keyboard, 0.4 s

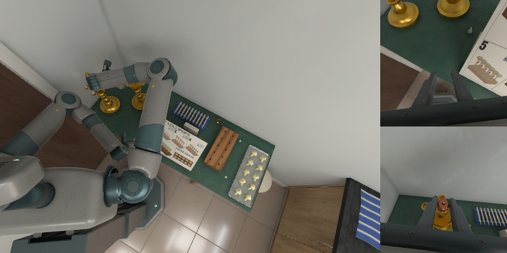R -266 890 631, 41 64 65, 85 0 -53, 31. L -301 1141 303, -7 87 49, 99 0 14, 39. Base. Camera 1227, 8 94 34, 100 -9 0

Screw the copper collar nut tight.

R> f1 z15
